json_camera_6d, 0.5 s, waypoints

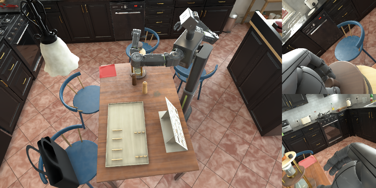R 381 -697 1810, -53 85 1, -79 -50 36, 27, tips 13 20 105, 18 59 106, 3 59 106, -11 60 102, -23 61 92. L -33 -509 1673, 1 58 82, 9 81 -58, 13, tips 13 -26 104, 18 -52 105, 3 -51 105, -10 -47 102, -24 -48 92. Base. Camera 1516, 0 -58 -81
{"right": {"position": [0.381, -0.697, 1.810], "rotation": [-0.313, -0.181, -0.932, -0.786, -0.501, 0.361], "gripper": 0.027, "thumb": [0.013, 0.020, 0.105], "index": [0.018, 0.059, 0.106], "middle": [0.003, 0.059, 0.106], "ring": [-0.011, 0.060, 0.102], "little": [-0.023, 0.061, 0.092]}, "left": {"position": [-0.033, -0.509, 1.673], "rotation": [0.996, -0.079, 0.048, 0.092, 0.812, -0.576], "gripper": 0.013, "thumb": [0.013, -0.026, 0.104], "index": [0.018, -0.052, 0.105], "middle": [0.003, -0.051, 0.105], "ring": [-0.010, -0.047, 0.102], "little": [-0.024, -0.048, 0.092]}, "base": [0.000, 0.000, 0.000]}

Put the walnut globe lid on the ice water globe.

{"right": {"position": [0.381, -0.697, 1.810], "rotation": [-0.313, -0.181, -0.932, -0.786, -0.501, 0.362], "gripper": 0.027, "thumb": [0.013, 0.020, 0.105], "index": [0.018, 0.059, 0.106], "middle": [0.003, 0.059, 0.106], "ring": [-0.011, 0.059, 0.102], "little": [-0.023, 0.061, 0.092]}, "left": {"position": [-0.033, -0.508, 1.675], "rotation": [0.996, -0.078, 0.049, 0.092, 0.812, -0.576], "gripper": 0.018, "thumb": [0.013, -0.023, 0.104], "index": [0.018, -0.055, 0.105], "middle": [0.003, -0.055, 0.105], "ring": [-0.010, -0.050, 0.102], "little": [-0.024, -0.051, 0.092]}, "base": [0.000, 0.000, 0.000]}
